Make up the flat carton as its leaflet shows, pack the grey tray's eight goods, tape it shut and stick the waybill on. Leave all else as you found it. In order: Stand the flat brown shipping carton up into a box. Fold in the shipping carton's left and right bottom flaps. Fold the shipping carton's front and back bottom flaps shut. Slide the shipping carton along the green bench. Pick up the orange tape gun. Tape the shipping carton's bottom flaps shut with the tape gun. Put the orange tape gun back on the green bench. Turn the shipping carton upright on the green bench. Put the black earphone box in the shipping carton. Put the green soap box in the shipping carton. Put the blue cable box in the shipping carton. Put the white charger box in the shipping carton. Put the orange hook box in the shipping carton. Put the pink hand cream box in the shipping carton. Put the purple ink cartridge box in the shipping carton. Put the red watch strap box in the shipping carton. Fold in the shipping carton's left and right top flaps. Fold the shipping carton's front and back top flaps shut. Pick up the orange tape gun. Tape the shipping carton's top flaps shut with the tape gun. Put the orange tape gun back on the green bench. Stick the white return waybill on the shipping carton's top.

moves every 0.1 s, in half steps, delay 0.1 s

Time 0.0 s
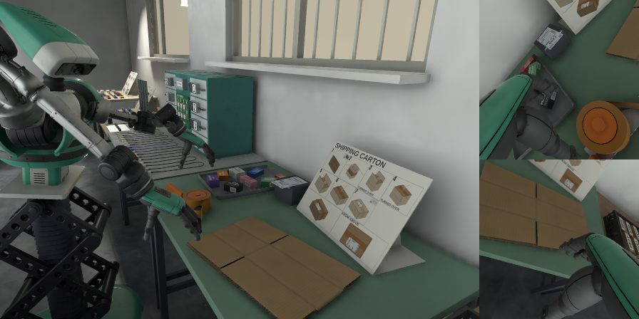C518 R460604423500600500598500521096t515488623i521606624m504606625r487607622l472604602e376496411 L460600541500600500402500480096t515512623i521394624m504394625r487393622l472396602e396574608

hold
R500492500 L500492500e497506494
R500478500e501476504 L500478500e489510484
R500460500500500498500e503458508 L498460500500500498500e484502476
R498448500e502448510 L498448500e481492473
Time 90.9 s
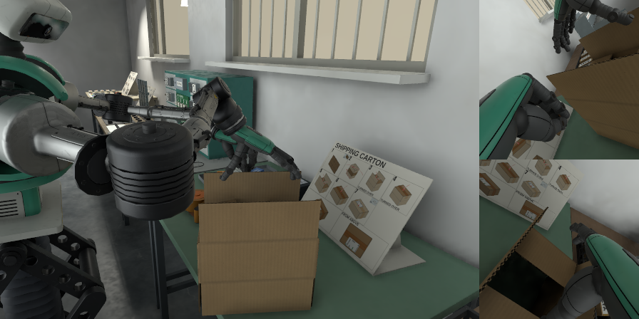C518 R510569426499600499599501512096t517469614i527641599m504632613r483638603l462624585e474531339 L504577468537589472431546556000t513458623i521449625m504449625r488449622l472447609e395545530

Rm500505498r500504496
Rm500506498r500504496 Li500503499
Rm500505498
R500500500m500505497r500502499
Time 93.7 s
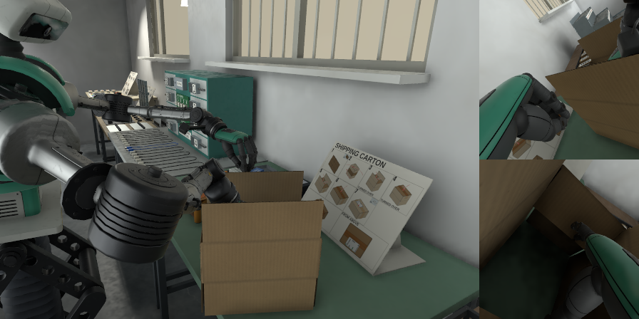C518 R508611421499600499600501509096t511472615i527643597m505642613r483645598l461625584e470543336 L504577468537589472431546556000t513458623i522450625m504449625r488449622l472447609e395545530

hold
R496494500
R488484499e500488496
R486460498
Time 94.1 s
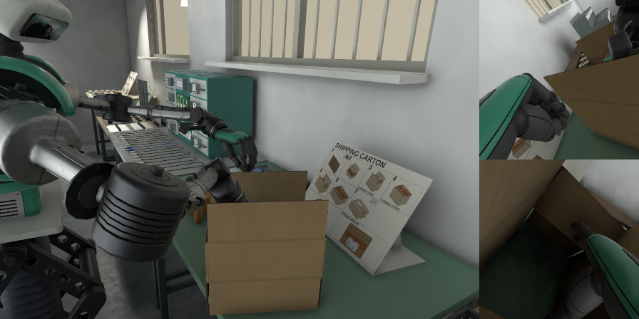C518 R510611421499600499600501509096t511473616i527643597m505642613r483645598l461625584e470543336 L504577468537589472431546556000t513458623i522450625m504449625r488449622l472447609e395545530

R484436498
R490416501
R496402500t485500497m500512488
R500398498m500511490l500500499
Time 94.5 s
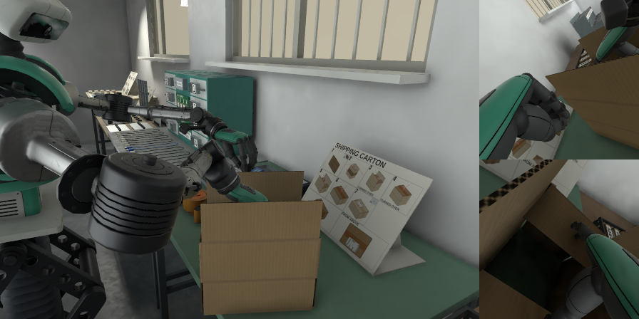C518 R508598421500600500600500509096t511472615i527643597m505644611r483645598l461625584e470538334 L504577468537589472431546556000t513458623i522450625m504449625r488449622l472447609e395545530

R503398494t492499498m500507493
R502396482t501498500e496462485
R502402470t503498500m500499501l499502497
R501440478
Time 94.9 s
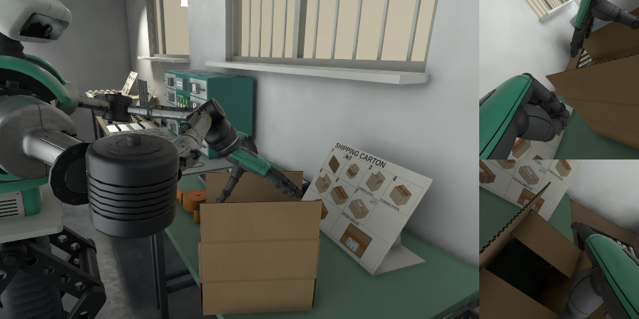C518 R508576419500600499600500509096t500473613i527643597m505654602r483645598l462623586e470532332 L504577468537589471431546556000t513458623i522450625m504449625r488449622l472447609e395545530

R501480492
Rt501499500
hold
hold
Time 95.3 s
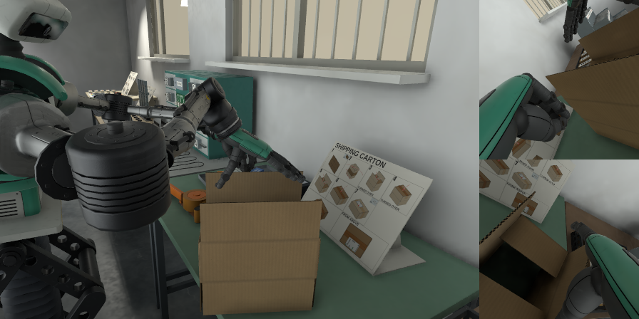C518 R508568416499600499600501509096t501472614i527643597m505653602r483645598l462624585e469529330 L504577468537589472431546556000t513458623i522450625m504449625r488449622l472447609e395545530

Lt501498499
Rt511501502i495479518m499467517r505477516l510492509
Rt513497498i494483515m499472513r505479513l509496505
Rt509493494i496490507m500483501r503492502l506502498 Lt501498500
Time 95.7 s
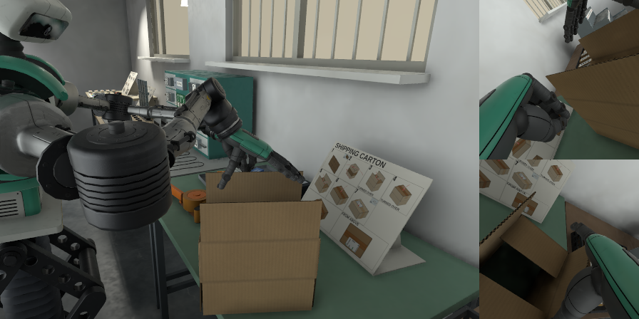C518 R508568416499600499600501509096t505474616i525638602m504645610r484639603l464622587e469529330 L504577468537589472431546556000t513458623i522450625m504449625r488449622l472447609e395545530

Rt502491491i499501497m500503492r501506493
Rt500493493i500503496m500504494r500505495l499504495
Rt501496496m500503497l499503496
hold
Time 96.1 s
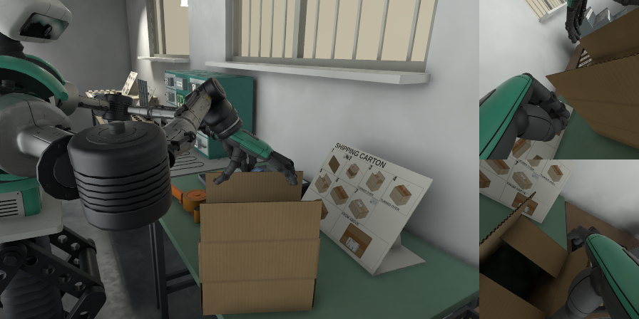C518 R508568416499600499600501509096t514465608i522629608m504629610r487632605l470623586e469529330 L504577468537589472431546556000t513458624i522450625m504449625r488449622l472447609e395545530

hold
hold
R506494468506500501500 L502496482500502500500
R512490435512500501500 L504492464498502498500
R514488419514502502500 L506490452498502498500
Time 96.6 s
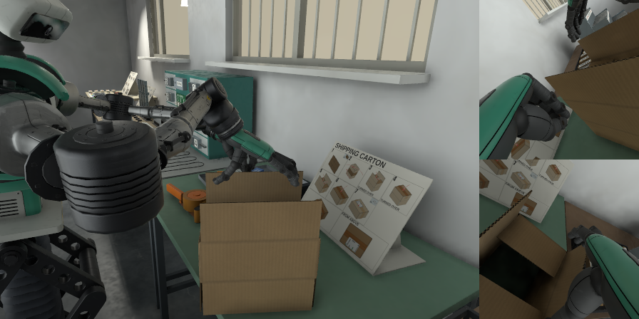C518 R509567412499600502600501509096t515464607i521630607m504630609r487631605l470623585e467528327 L505577466536588471432547556000t513458624i522450625m504449625r488449622l472447609e395545529

R514488419514502502500 L506490452498504498500e522492488
R515494423512500501500 L507490457498504498500t500498499
R514506431512500501500 L507492459496502498500
R509538461 L504496468498500498500
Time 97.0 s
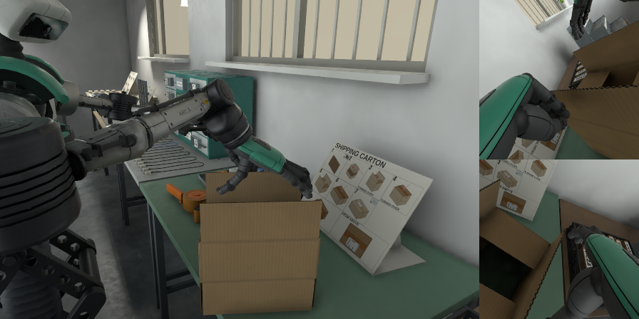C518 R512566395498599511600501509096t515464607i521630607m504630609r487631605l470623585e451524313 L506575456537587469434549557000t513458623i522450625m504449625r488449622l472447609e400544527

R501570492 L501498476
R498566518 L502500480
R498544534 L503502476
R497522542 L502504468502500502500
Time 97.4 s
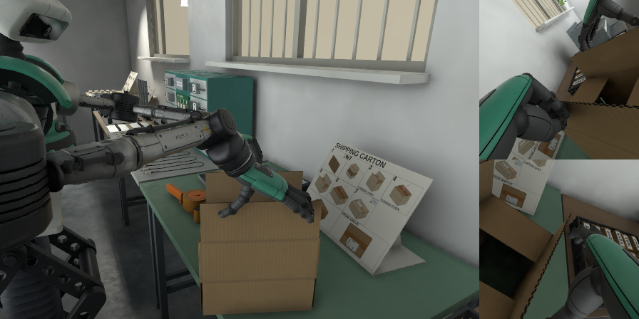C518 R513578395498599513600501509096t515464607i521630607m504630608r487631605l470623585e447524310 L507575450538587468434549557000t513458623i522450625m504449625r488449622l472447609e403543525

R495512546 L503508462503500504500
R494512548 L503512456505500505500i500501500
R495518546 L503518454505500507500
R495526544i504497502 L503526454505500507500
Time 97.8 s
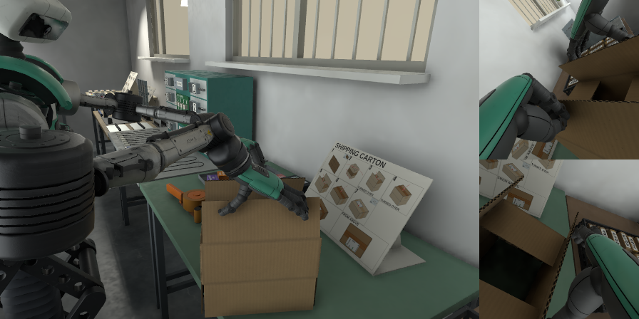C518 R512581404498599513600501508096t513464606i518632605m504630608r487631605l470623585e455527315 L508577442535589471433546558000t512459623i521452625m504449625r488449622l472447609e407543521

R495532540t502500500 L503532454505500507500t501497499e526500471
R496536536t503500500i505496503 L503536458505500507500
R496540532i505496503 L503540460505502507500t501498499
R497544528i506496503e521512523 L502546466505502509500
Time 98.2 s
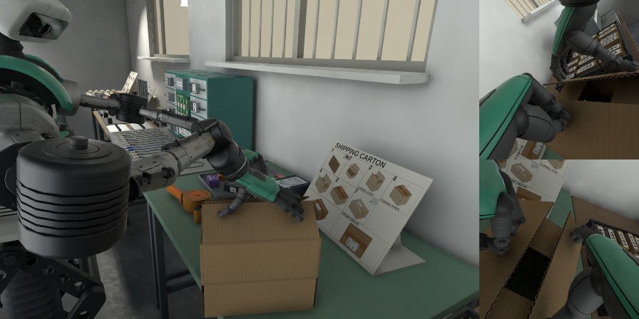C518 R511587412498599514600500508096t514463606i519631605m504630608r487631605l470624585e460531321 L508583434531592475430540560000t512459624i521453625m504450625r488449622l472447609e412543515

R495548524i506496503 L501548472505500507500i500498500
R498548516i504496503 L502550480505500507500t502491497i500503498m500503498
R499546512 L504548486505500507500t505477490i499512494m501507496
R499526506i498501500m503497502 L503528494t507465480i498519490m501512494
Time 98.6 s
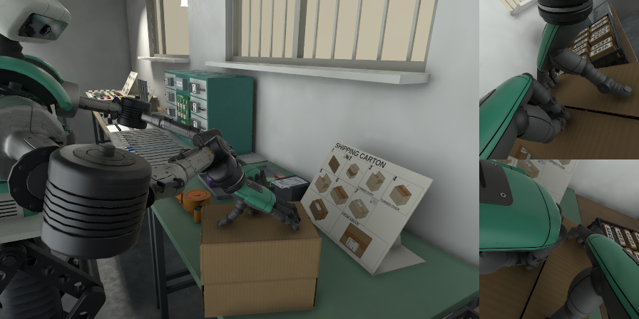C518 R511595416500599514600499508096t516463606i525627608m502634605r487631605l470624585e464534325 L509590429527594477429535561000t512456622i522453625m503449625r488449622l472447609e416545510

R500506502t500501501i498502499m504494504 L500514502t507467480i496516490m501513493
R502474500500494504500t499501501i497502499m504492505 L494480517500496502500t507470481i497512492m502512495
R504442502500490500500i497501499m503492505r500498501 L484450536500492502500i498514491m502513494
R502440502501484494500i498501499m501493504r500499500 L466444562500488498500
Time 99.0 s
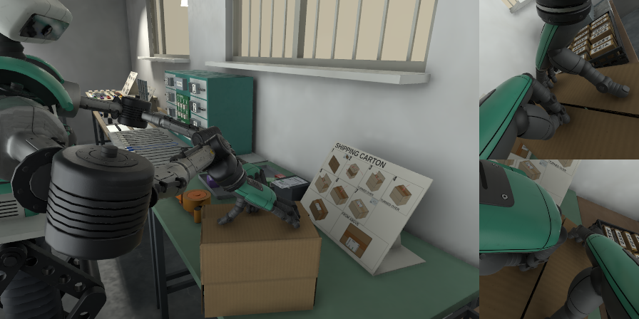C518 R511592416500599513599499510096t516463606i522629608m505631608r487631605l470624585e464534325 L508588431527594479428534560000t512449620i520457622m502448625r488449622l472447609e415545511

R500456502503480490500 L452460585500484498500t508474483e441484572
R500468502503480490500m499502499 L448472595498480498500e431490570
R504470502503480490500m499504498 L450474595498480498500e426490566
R506470501503478488500 L452476595498482500500t506481488i499510495m504510494
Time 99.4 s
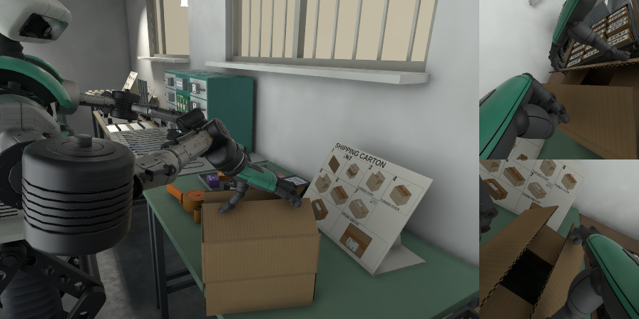C518 R512582417505599515597492523096t515464606i520630607m505628610r487630604l470624585e461531321 L498579449531593482421536550000t512446619i520457622m501449625r488449622l472447609e404542524

R506470501503478488500 L452476595500482500500t504488493i500506498m503508496
R504470500503480488500 L448476595500480500500t502496497i501502500m502506497
R502470500503480488500 L448474595500480498500t500504501i501499501m501505498
R504470500503480488500 L448474595500480498500t498510503i499495502m501502499
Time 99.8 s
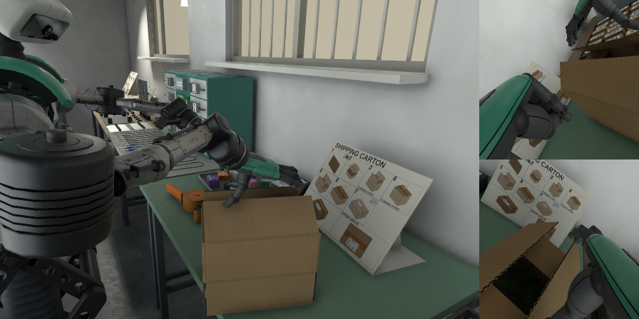C518 R513576417511598518591483538096t515464606i521630607m505630608r487630604l470624585e458528318 L488574469535593486415537538000t514447619i524456624m503449626r488449622l472447609e386540536

R504472500503480488500 L450474595500480500500i500496501e410474530
R504472500503480488500 L450476595498482500500e407470523
R504472500503480490500 L450476595498482498500t498507502i501497501e410472513
R506470501503480488500 L450474595500480498500t497507501i502497501
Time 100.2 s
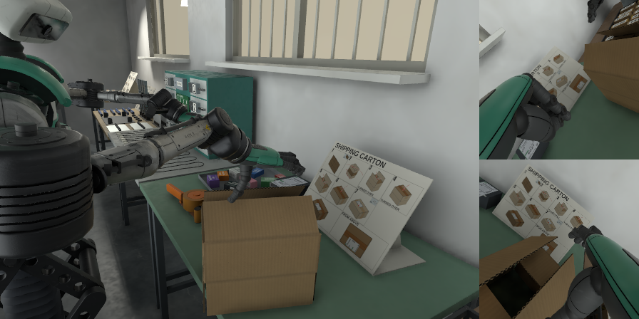C518 R514571417515596522583475550096t515464606i521630607m505630608r487630604l470624585e454526315 L478569487537592490412539527000t514450619i523454624m504449626r488449622l472447609e367535542

R504470500503480488500 L451474593500480498500
R504472500503480488500 L451474593500482500500i502496501
R506472501503480488500 L453474593500482500500t496507502
R506470501503480488500 L453474593500480498500i503495502
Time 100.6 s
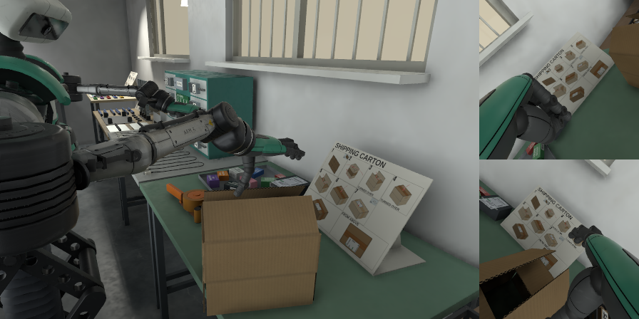C518 R515564418520594527571467563096t515464606i521630607m505630608r487630604l470624585e451525313 L466563510540591496409540512000t514451618i524455624m504450625r488449622l472447609e347530543

R504470500503480488500 L453476591498480498500t496507501
R504472500503480488500 L451476591498482498500t495507501i503494502
R506474501503482490500 L455476587500482498500
R504482500501490494500 L473484555500488500500
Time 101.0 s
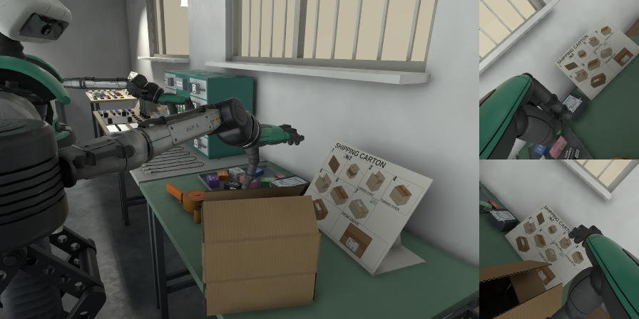C518 R516557418524592532557460572096t515464606i521630607m504630608r487630604l470624585e449524311 L456557530542591501409543499000t514452618i526452625m504451625r488449622l472447609e331525539

hold
L500500500
hold
hold
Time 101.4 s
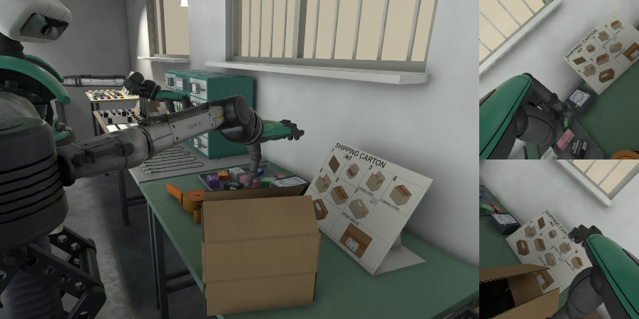C518 R517556418524591533555459573096t515464606i521630607m504630608r487630604l470624585e449524311 L454556534542591503409542496000t514453618i526450626m504451625r488449622l472447609e327524537

hold
hold
L500498498i500499500
hold
hold
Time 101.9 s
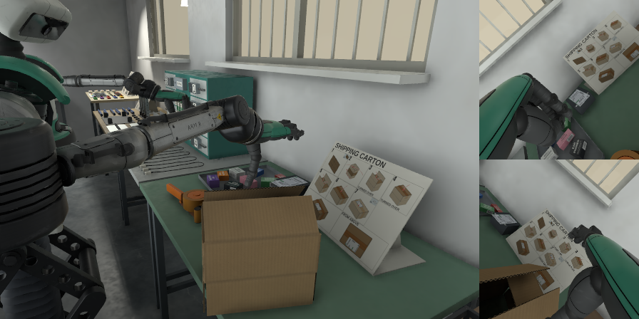C518 R517556418524591533555459573096t515464606i521630607m504630608r487630604l470624585e449524311 L453556534542591503409542496000t514453618i526451625m504451624r488449622l472447609e327524537

hold
Ri500499502
Rt500505505i501495506m499497503r500499501
Rt501511511i501488511m499492508r500495505l500498503
Rt500517513i500480514m500482514r500485512l500494507
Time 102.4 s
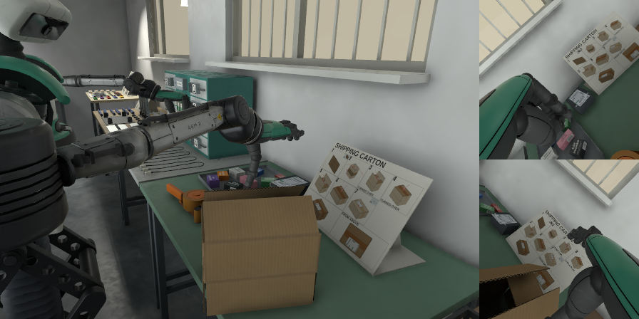C518 R517556418524591533555459573096t515467609i521627611m504628610r487630605l470624585e449524311 L454556534542591503409542496000t514453618i525451625m504451624r488449622l472447609e327524537

Rt498517510i500484510m500480513r500482514l501486514 Li502498501
Rt501513506i500492504m500486508r500487509l502484514
Rt501507503i500494502m500493503r500493504
Rt502503501r500494503
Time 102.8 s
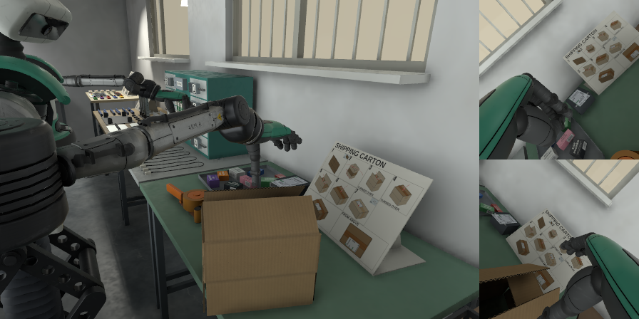C518 R517556418524591533555459573096t515486622i521608623m504608625r487612619l471608600e449524311 L454556534542591503409542496000t514453618i527451625m504451624r488449622l472447609e327524537

Rt500501500l500498502 Li500499500
Rt499500500l500499501 B500500497
B502498488
Ri500504499 B504496476
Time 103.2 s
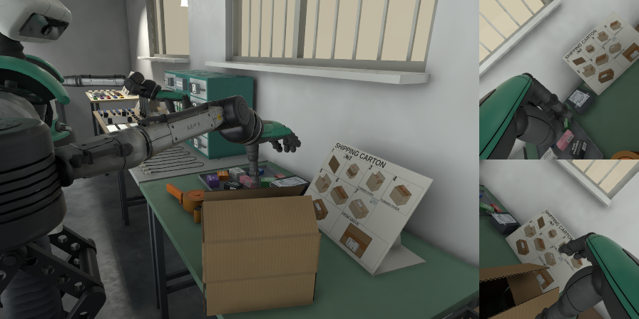C518 R517556417525591533555459573096t515487623i521602625m504607625r487607622l472605602e449524311 L454556534542591502409542496000t514454618i526452625m504451624r488449622l472447609e328524537

B505493464
B506491452
B508490442
B509489434
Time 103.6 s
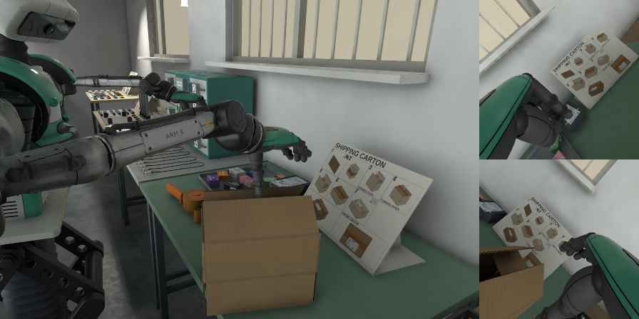C518 R519556399528591529564459565096t515487623i521606624m504607625r487607622l472604603e441524303 L471556522542591497410542507000t514454618i526452625m504451624r488449622l472447609e343524540

B509487429
B509487425
B510487423
B510487424
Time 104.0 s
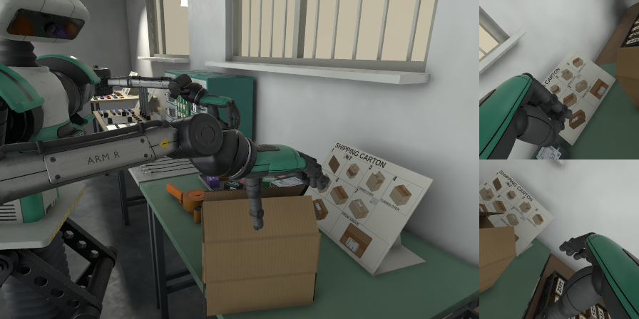C518 R518556366534591523576459550096t515487623i521606624m504607625r487607622l472604603e421524289 L497556496540591488413542527000t514454618i526452625m504451624r488449622l472447609e375524542

B510487428
B509488433
B508489440
B506491450
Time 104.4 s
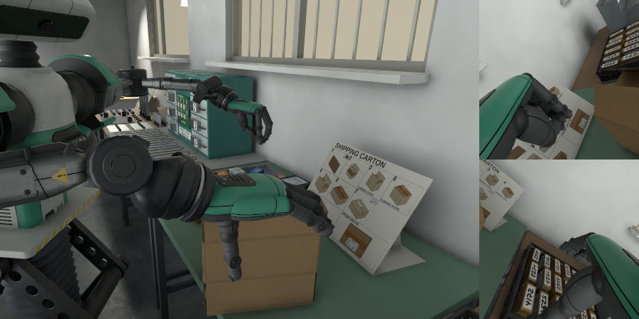C518 R510556334538591515585459533096t515487623i521606624m504607625r487607622l472604603e398524280 L517556466537591480421542544000t514454618i526452625m504451624r488449622l472447609e408524537

B505493461
B504496473
B502498486
hold
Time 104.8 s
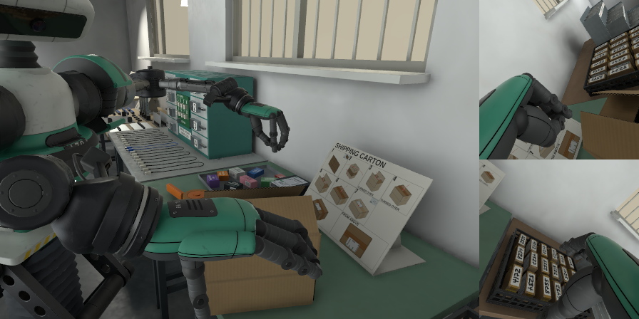C518 R503556320540591511588459524096t515487623i521606624m504607625r487607622l472604603e384524277 L524556450535591477426542552000t514454618i526452625m504451624r488449622l472447609e426524531

hold
hold
L499500498
hold
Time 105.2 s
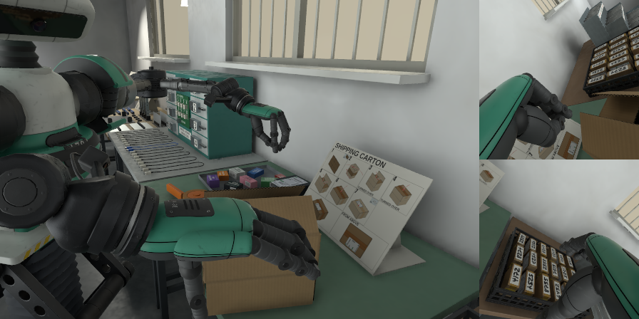C518 R502556320540591511588459524096t515487623i521606624m504607625r487607622l472604603e383524277 L524556450535591476426542552000t514454618i526452625m504451624r488449622l472447609e427524530

Lt494505502
hold
hold
E501500
E516504
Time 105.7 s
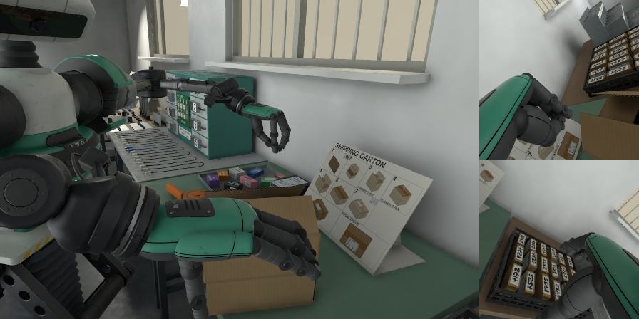C518 R503556320540591511588459524096t515487623i521606624m504607625r487607622l472604603e383524277 L524556450535591476426542552000t514454618i526452625m504451624r488449622l472447609e427524530

E544510
E579519
E608525
E624529
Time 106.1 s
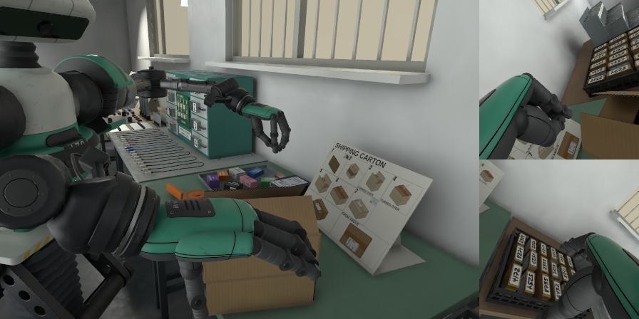C518 R503556320540591511588459524096t515487623i521606624m504607625r487607622l472604603e383524277 L524556450535591476426542552000t514454618i526452625m504451624r488449622l472447609e427524530

E623529
E605525
E573517
Lt495505501
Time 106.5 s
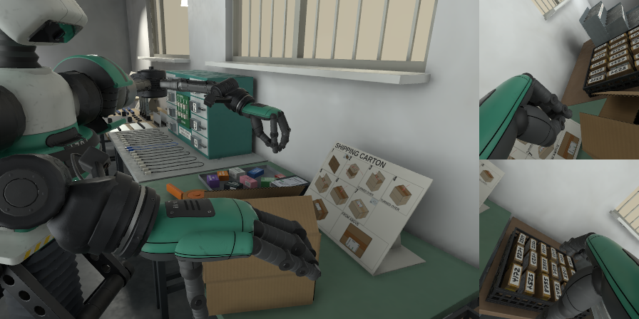C518 R503556320540591511588459524096t515487623i521606624m504607625r487607622l472604603e383524277 L524556450535591476426542552000t514454618i526452625m504451624r488449622l472447609e427524530

hold
hold
hold
hold
hold
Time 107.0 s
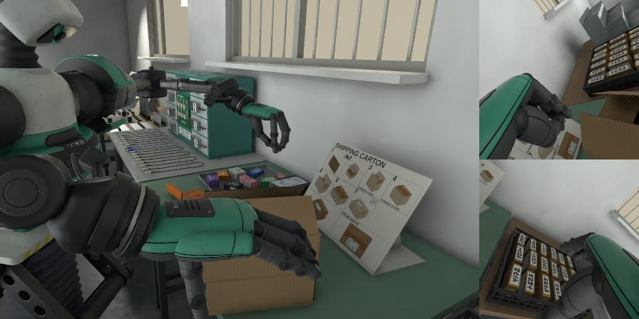C518 R503556320540591511588459524096t515487623i521606624m504607625r487607622l472604603e383524277 L524556450535591476426542552000t514454618i526452625m504452624r488449622l472447609e427524530

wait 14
Le498496501
hold
Le498498501
Le498502501
Le498500501
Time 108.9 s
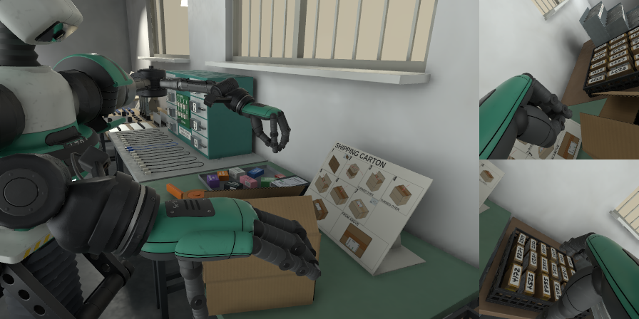C518 R503556320540591511588459524096t515487623i521606624m504607625r487607622l472604603e383523277 L524556450535591476426542552000t514454618i526452625m504452624r488449622l472447609e427523530

L499500502e498500501
Le498500501
Lt495504502e498500501
L500498500e498498501
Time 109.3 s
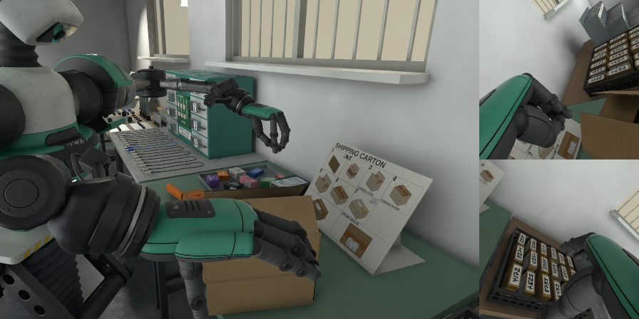C518 R503556320539591511588459524096t515487623i521606624m504607625r487607622l472604603e383523277 L524556450535591476426542552000t514454618i526452625m504452624r488449622l472447609e426523530

Le498498501
L502500501e498500501
L502500501500498500500e498500501
Le498500501
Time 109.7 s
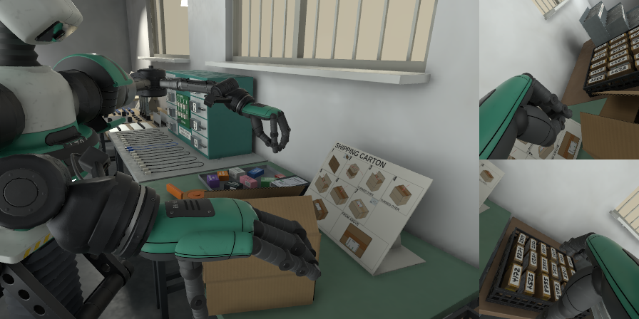C518 R503556320540591511588459524096t515487623i521606624m504607625r487607622l472604603e383523277 L524556450535591476426542552000t514454618i526452625m504451624r488449622l472447609e426523530

Le498500501
Le498500501
Le498500501
Le498500501
Le498500501
Le500484500
Re500506500 Le500474500
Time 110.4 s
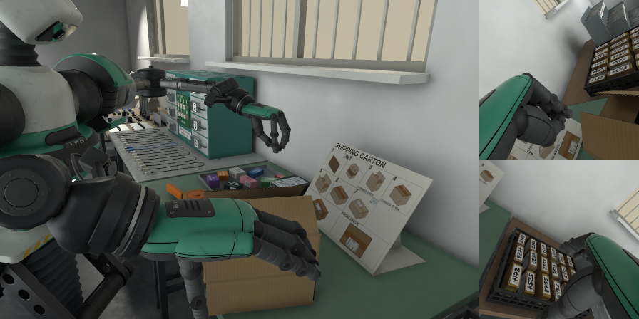C518 R503556320539591511588459524096t515487623i521606624m504607625r487607622l472604603e383523277 L524556450535591476426542552000t514454618i526451625m504451624r488449622l472447609e426523530

Re500514500 Le504334470
Le513238419
R503492513501492498500t500510501i500492501m500494500r500495500l500496502 L490478483501514496500
R506516533502476499500 L464504447502544501500
